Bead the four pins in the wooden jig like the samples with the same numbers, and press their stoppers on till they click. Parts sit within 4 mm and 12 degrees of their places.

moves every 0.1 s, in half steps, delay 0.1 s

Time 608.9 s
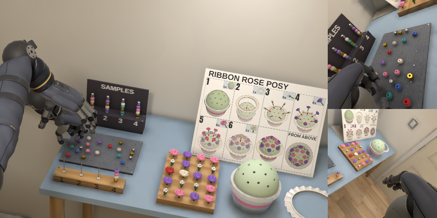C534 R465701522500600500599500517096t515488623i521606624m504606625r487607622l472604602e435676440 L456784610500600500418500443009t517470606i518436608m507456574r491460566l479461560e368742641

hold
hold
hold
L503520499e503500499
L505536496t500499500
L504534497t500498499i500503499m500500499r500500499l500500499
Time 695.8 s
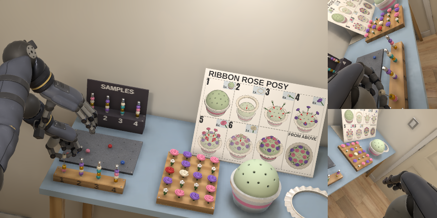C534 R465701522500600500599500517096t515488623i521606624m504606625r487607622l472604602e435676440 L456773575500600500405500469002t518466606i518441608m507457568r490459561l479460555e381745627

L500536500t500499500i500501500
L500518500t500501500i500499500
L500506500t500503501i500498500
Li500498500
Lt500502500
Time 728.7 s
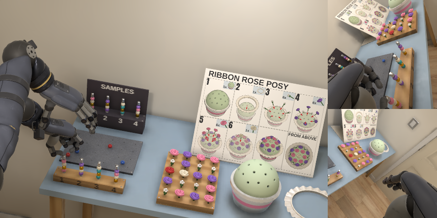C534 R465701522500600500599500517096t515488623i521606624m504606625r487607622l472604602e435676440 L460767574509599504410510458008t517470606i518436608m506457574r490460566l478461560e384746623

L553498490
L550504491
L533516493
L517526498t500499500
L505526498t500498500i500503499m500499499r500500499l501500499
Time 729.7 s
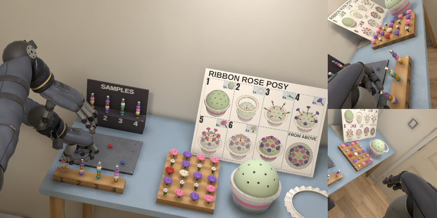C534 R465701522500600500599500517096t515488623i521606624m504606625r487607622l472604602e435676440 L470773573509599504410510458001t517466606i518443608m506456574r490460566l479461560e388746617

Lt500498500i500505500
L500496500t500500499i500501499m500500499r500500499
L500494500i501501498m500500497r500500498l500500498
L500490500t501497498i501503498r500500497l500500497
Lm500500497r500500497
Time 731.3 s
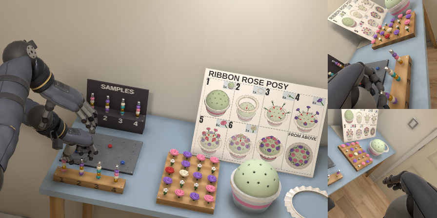C534 R465701522500600500599500517096t515488623i521606624m504606625r487607622l472604602e435676440 L470773573509599504410510458002t518467606i519443608m507456569r490459561l478460555e388746617

Lt500504500i499493500m500500503r500500502l500500502
Lt500501499m500500504l500501502
Lm500500504l501501503
Lt500499500m500500503r500500502
L500498500l500500502
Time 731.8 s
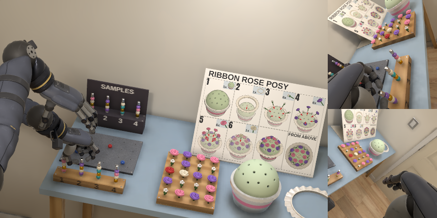C534 R465701522500600500599500517096t515488623i521606624m504606625r487607622l472604602e435676440 L470773573509599504410510458009t518470606i518435608m507456573r491459564l479461558e388746617

L500488500r500500502
L500478500l500500501
L504474500
L512474499
L528480495e527482492
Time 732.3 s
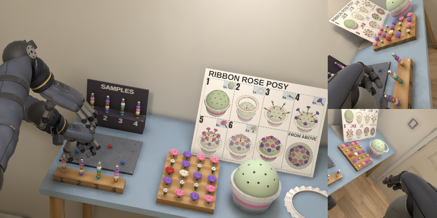C534 R465701522500600500599500517096t515488623i521606624m504606625r487607622l472604602e435676440 L472768572509599504410510458009t518470606i518435608m507456574r491459566l479461559e390744617

L543488492
L552498492
L549506493
L535516494
L518524496t500499500i500501499
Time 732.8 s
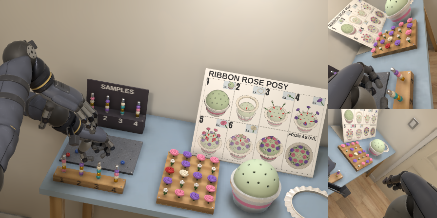C534 R465701522500600500599500517096t515488623i521606624m504606625r487607622l472604602e435676440 L483768571509600504410510458009t518470606i518435608m507456574r491459566l479461559e397740612

L505524498t500498499i500503498m500500499r500500499l500500499
L500520500t500497500i500504500m500500501r500500501l500500501
L499512502t500496500i500504500l500500501
L500506500i501504501l500500501
L500502500i501505500
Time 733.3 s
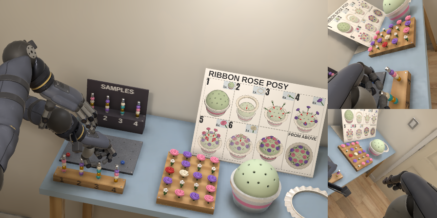C534 R465701522500600500599500517096t515488623i521606624m504606625r487607622l472604602e435676440 L483773570509599504410510458002t518466606i518440608m507456574r491459566l479461560e396741611

Lt500498500i501505500
L500498500t500498500i500505500
L500496500t500501499i500501499
L500492500t500500499i500501499m500500498r500500498l500500498
L500490500i500501498m500500497r499500497l501500497
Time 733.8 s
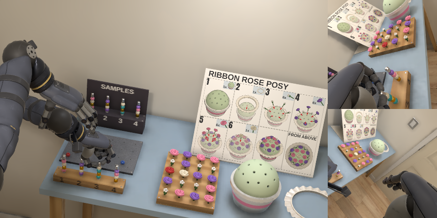C534 R465701522500600500599500517096t515488623i521606624m504606625r487607622l472604602e435676440 L483772570509599504410510458001t517466606i519444608m507456574r491459565l478461559e396741611

Lt500497499i500503499
Lm500500497r500500497l501500497
Lm500500497r500500497l500499498
Lm500500497
Lr500499498l500499499
Lr500499499
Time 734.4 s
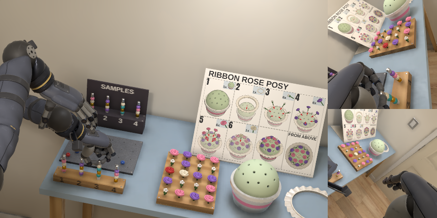C534 R465701522500600500599500517096t515488623i521606624m504606625r487607622l472604602e435676440 L483772571509599504410510458000t517466606i519444608m507456569r490460561l479460556e397741611

hold
hold
L500504500
L500506500i500501499
L500508500t500499500i500501500
Lt500501500i500499500
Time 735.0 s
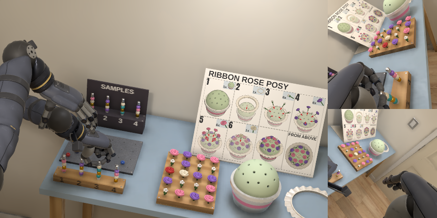C534 R465701522500600500599500517096t515488623i521606624m504606625r487607622l472604602e435676440 L483773570509599504410510458000t517465606i519444608m507456569r490459561l479460555e396741611

Lt500503500i500498500
Lt500504500i500496500
Lt500505500i499496500
Lt500503500i499494500m500500503r500500502l500500502
Lt500501500m500500504
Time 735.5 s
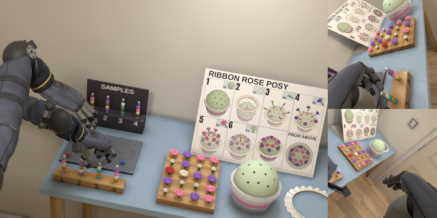C534 R465701522500600500599500517096t515488623i521606624m504606625r487607622l472604602e435676440 L483773570509599504410510458007t517470606i518440608m507456569r490459561l479460555e396741611

Lm500500502
L500490500m500500502r500500502l500500502
L500480500m499500502r500500502
L503472499
L510472499r500500502
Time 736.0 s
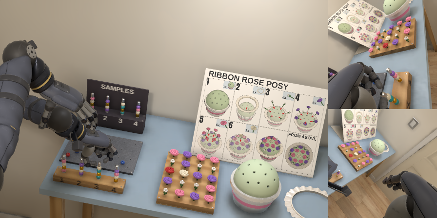C534 R465701522500600500599500517096t515488623i521606624m504606625r487607622l472604602e435676440 L484770570509599504410510458009t517471606i518436608m506456573r490459564l478460558e397741611

L527480496m500500501l500501501
L545490493r500501501
L551498489r500501501l501501501e533474477
L549506490
L534516496
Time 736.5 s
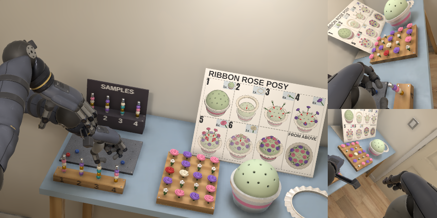C534 R465701522500600500599500517096t515488623i521606624m504606625r487607622l472604602e435676440 L493767569509599505410510458009t517471606i518436608m506457574r490460566l479461559e404735606

L519524499t500497500i500502500
L507524499i500503499m500500499r500500499l500500499
L500520500i500504500m500500501r499500500l500499500
L500512500t500497500i501505500l500500501
L500506500t500497500i501505500m500500501l500500501
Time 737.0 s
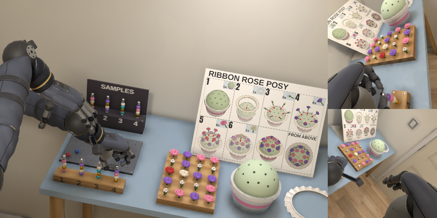C534 R465701522500600500599500517096t515488623i521606624m504606625r487607622l472604602e435676440 L497773568509599504410510458004t517468606i518439608m506457574r490460566l479461560e405735603

Li501505500
Lt500497500i500505500r501500500
Lt500501500i500501500
L499498502t500500499i500502498m500500498r500500499l500500499
L500494500m500500497r500500497l501500497
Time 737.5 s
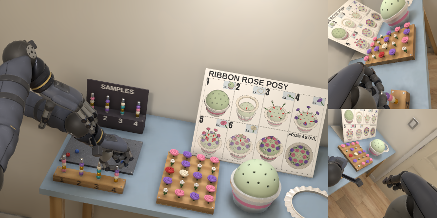C534 R465701522500600500599500517096t515488623i521606624m504606625r487607622l472604602e435676440 L497773568509599504410510458001t517466607i519443609m506457574r490460566l479461560e405735604

L500492500t500497499i500503499m500500497
L500492500m500500497r500500497
Lm500500497r500499497l500499498
hold
Lt501497499l500499498
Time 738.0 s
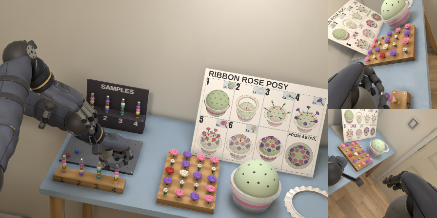C534 R465701522500600500599500517096t515488623i521606624m504606625r487607622l472604602e435676440 L497771568509599504410510458000t517466606i519444608m506457570r490459562l479460556e405735604

hold
L500504500
L500508500t500498499
L498508499t500499500i500501500
L498504499t500501500i500499500
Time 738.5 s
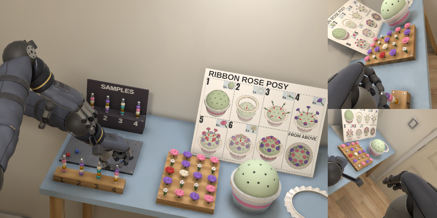C534 R465701522500600500599500517096t515488623i521606624m504606625r487607622l472604602e435676440 L497772568509599504410510458000t518466606i519444608m506457569r490459561l479460555e405736603

L500502500t500503500i500498500
Lt500504500i500496500
Lt500505500i500495500
Lt500503500i499493500m500500502r500500502l500500502
Lt500501500i499495499m500500504
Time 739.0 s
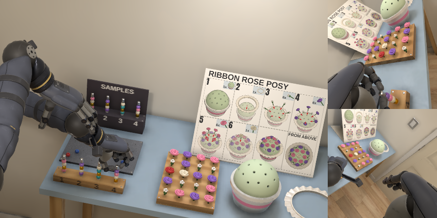C534 R465701522500600500599500517096t515488623i521606624m504606625r487607622l472604602e435676440 L497773568509599504410510458007t518470607i518439609m506457569r490459561l479460555e405736603

Lm500500504
Lm500500503r500500502l500500502
L500496500t499504500i499496500r500500502
L497478501t499505500i499495500
L489460503499500502500r500500502l500501501
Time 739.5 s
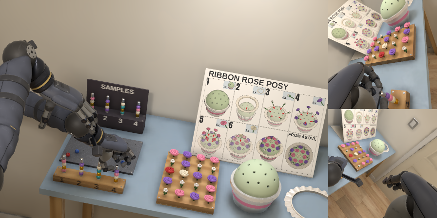C534 R465701522500600500599500517096t515488623i521606624m504606625r487607622l472604602e435676440 L497771568509599504410510458014t517474607i517432608m506457574r490459565l478460558e405735604

L467450514498500504500t500502500i500498500
L441448525497500505500r500501501
L421452532497500505500l501500501e472510555
L412458537499500506500
L409462537498500508500
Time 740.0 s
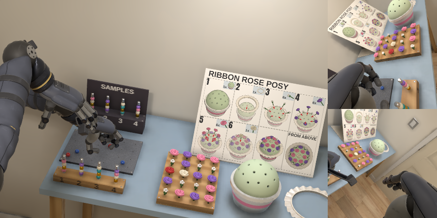C534 R465701522500600500599500517096t515488623i521606624m504606625r487607622l472604602e435676440 L481758575506600503410507457017t517475607i517430608m506457574r490460566l479461560e399737615

L410464536498500508500
L418466533499500506500
L427470529499500506500
L445478522497500505500
L462484516497500505500
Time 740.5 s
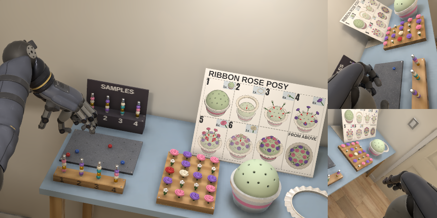C534 R465701522500600500599500517096t515488623i521606624m504606625r487607622l472604602e435676440 L461750583502600500409502458017t517475607i517430608m506457574r490460566l479460560e390740625

L479492509
L492496502
hold
hold
hold
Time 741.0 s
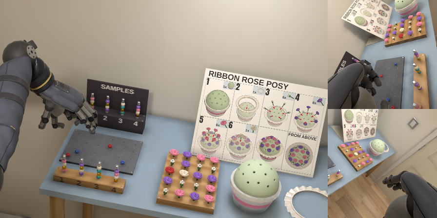C534 R465701522500600500599500517096t515488623i521606624m504606625r487607622l472604602e435676440 L458749584500600500409500458017t517475607i517430608m506457574r490460566l479460560e389740627

hold
hold
hold
hold
hold
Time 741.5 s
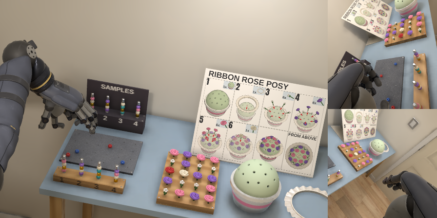C534 R465701522500600500599500517096t515488623i521606624m504606625r487607622l472604602e435676440 L458749584500600500409500458017t517475607i517430608m506457574r490460566l479460560e389740627

done
